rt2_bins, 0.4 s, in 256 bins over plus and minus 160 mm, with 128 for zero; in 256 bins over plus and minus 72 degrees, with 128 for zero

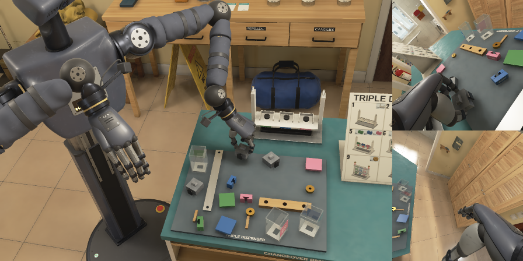R 484 -59 445, 0 0 -100, 100 0 0, 96, tips 15 -12 123, 21 106 124, 4 106 125, -13 107 122, -28 104 102. L 391 376 69, 0 -1 -100, -94 -33 0, 23, tips 15 -20 124, 16 -73 125, 6 -43 65, -10 -41 58, -21 -40 52. Base. Camera 1115 -275 1123, -60 39 -70, 63 77 -12

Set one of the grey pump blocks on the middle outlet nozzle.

0 128 128 128 128 128 128 0 128 128 128 128 128 128 128 128 128 128 128 128 128 128 128 128 128 132 128 128 128 232 128 130 128 128 126 129 128 127 127 128 127 127 128 127 127 128 128 128
